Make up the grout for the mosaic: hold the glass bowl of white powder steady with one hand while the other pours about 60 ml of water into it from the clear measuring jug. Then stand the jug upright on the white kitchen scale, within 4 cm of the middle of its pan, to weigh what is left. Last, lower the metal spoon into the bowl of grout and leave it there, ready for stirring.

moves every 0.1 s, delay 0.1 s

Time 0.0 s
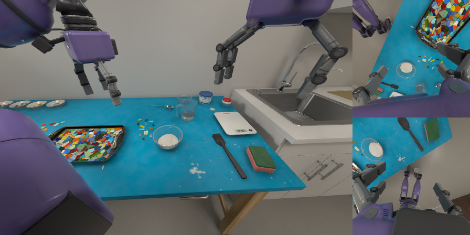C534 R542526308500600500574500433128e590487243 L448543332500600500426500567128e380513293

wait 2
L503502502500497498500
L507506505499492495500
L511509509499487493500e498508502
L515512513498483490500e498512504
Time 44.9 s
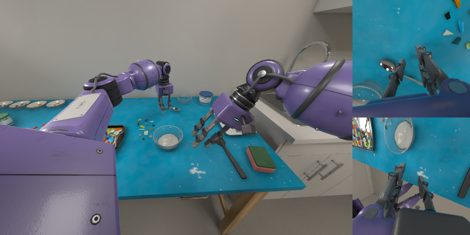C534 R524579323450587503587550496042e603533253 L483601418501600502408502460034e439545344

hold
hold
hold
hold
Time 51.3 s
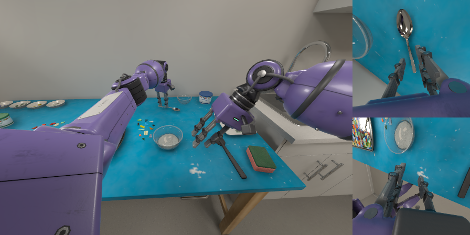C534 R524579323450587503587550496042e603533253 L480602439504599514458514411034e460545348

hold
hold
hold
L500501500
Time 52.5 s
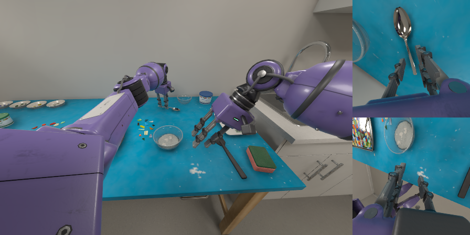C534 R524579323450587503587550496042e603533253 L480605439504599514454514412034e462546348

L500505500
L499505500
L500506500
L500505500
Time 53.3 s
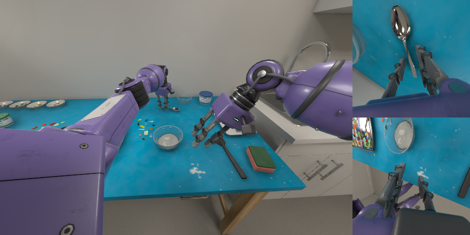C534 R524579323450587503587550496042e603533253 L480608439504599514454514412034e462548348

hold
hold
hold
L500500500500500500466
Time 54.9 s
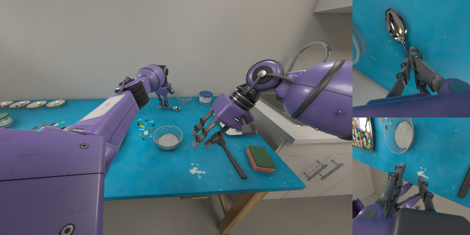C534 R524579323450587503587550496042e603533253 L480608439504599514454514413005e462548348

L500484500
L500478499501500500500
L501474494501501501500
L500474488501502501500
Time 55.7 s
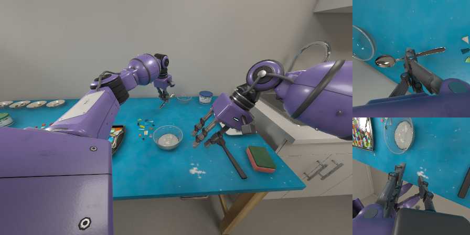C534 R524579323450587503587550496042e603533253 L480591430501598519448516416000e441543345

L499488450503509506500e456474480
L500488450503510506500
L500488449504510505500
L499489449504509505500
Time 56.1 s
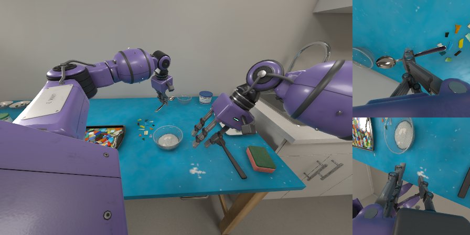C534 R524579323450587503587550496042e603534253 L480586410495596527436517425000e421532337

L499488449504509506500
L500488450504509506500
L500489451504509506500
L500489452504509506500
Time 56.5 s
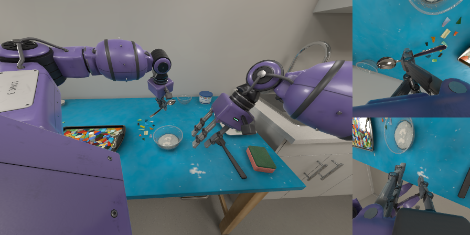C534 R524579323450587503587550496042e603534253 L480581387490593536425517436000e411518327

L500492457505508507500
L501496464507506508500
L503501474507504507500
L504504483507503506500
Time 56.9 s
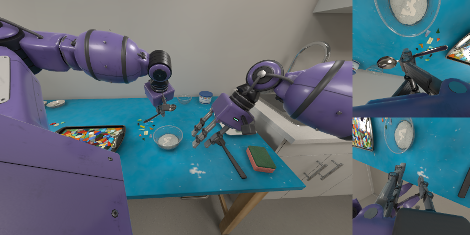C534 R524579323450587503587550496042e603534253 L480577369485588546417514447000e408511321

L503504491506501505500
L502504496504500504500
L501503499502500502500
hold
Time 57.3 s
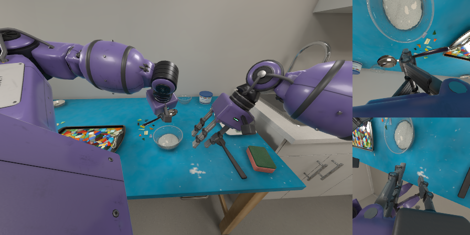C534 R524579323450587503587550496042e603534253 L481579363480582554414512450000e410516325

hold
hold
hold
hold
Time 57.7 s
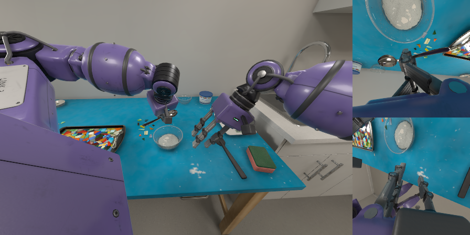C534 R524579323450587503587550496042e603534253 L481579363479581554414512450000e411516326

hold
hold
hold
hold
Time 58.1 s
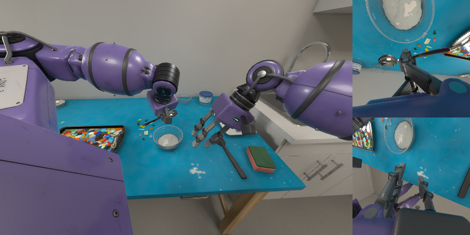C534 R524579323450587503587550496042e603534253 L481579363479581554414512450000e411516326

hold
hold
hold
hold
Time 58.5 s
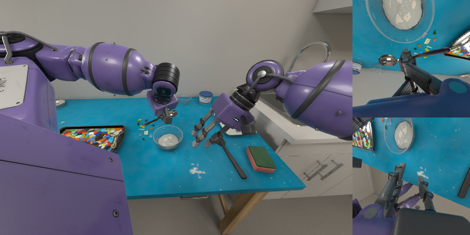C534 R524579323450587503587550496042e603534253 L481579363479581554414512450000e411516326

hold
hold
hold
hold
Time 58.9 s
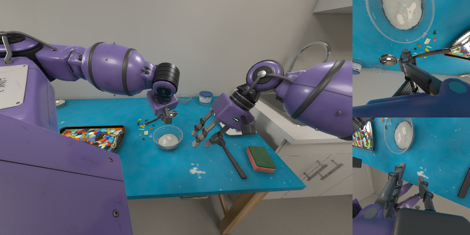C534 R524579323450587503587550496042e603534253 L481579363479581554414512450000e411516326

hold
hold
hold
hold
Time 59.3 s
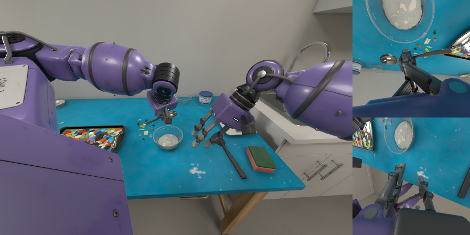C534 R524579323450587503587550496042e603534253 L481579363479581554414512450000e411516326

hold
hold
hold
hold
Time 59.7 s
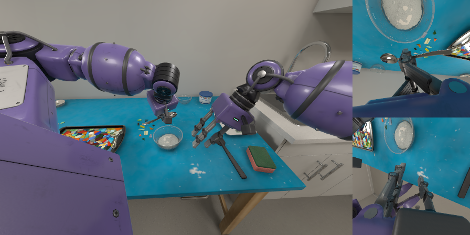C534 R524579323450587503587550496042e603534253 L481579363479581554414512450000e411516326

hold
hold
hold
hold
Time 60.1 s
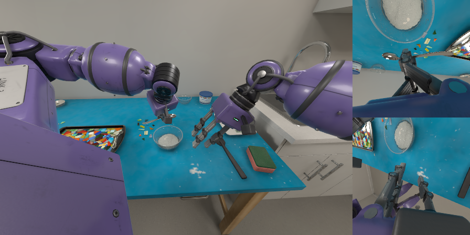C534 R524579323450587503587550496042e603534253 L481579363479581554414512450000e411516326

hold
hold
hold
hold
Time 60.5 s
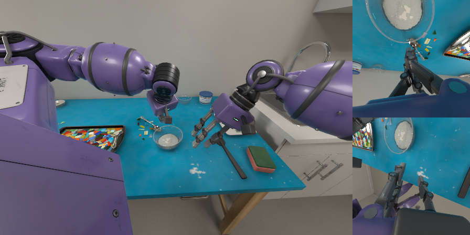C534 R524579323450587503587550496042e603534253 L481579363479581554414512450000e411516326

hold
hold
hold
hold
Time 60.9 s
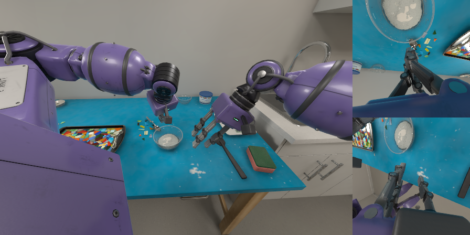C534 R524579323450587503587550496042e603534253 L481579363479581554414512450000e411516326

hold
hold
hold
hold
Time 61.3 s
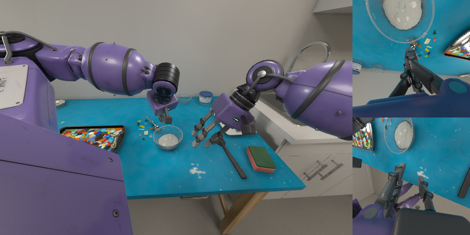C534 R524579323450587503587550496042e603534253 L481579363479581554414512450000e411516326

hold
hold
hold
hold
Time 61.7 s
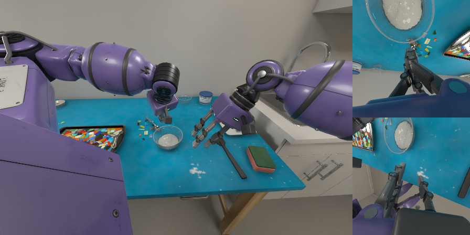C534 R524579323450587503587550496042e603534253 L481579363479581554414512450000e411516326

hold
hold
hold
hold
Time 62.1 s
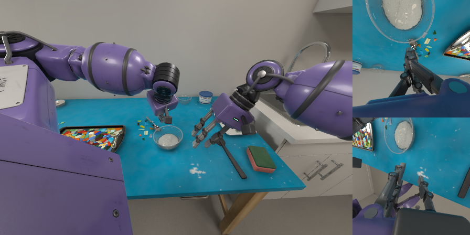C534 R524579323450587503587550496042e603534253 L481579363479581554414512450000e411516326

hold
hold
hold
hold
